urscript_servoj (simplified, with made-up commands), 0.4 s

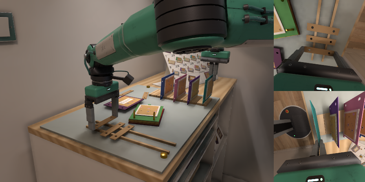R joints 105 19 -107 124 -86 73 7, 399 -8 114, 2 0 -100, 99 10 2, 4. L joints 97 68 -111 93 91 -75 29, 575 490 42, -1 1 -100, -9 100 1, 104. Torso joints 638. Base. Camera 94 936 335, 59 -76 -29, -79 -61 0
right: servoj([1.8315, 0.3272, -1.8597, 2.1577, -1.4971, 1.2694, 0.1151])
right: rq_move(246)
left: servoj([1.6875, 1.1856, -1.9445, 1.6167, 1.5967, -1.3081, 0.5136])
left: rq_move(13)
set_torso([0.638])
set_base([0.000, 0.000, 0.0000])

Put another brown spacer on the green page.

right: servoj([1.8438, 0.3417, -1.7820, 2.0675, -1.2676, 1.3170, 0.0699])
right: rq_move(255)
left: servoj([1.7289, 1.2020, -1.9136, 1.7071, 1.5948, -1.3743, 0.3396])
left: rq_move(27)
set_base([0.000, 0.000, -0.0004])
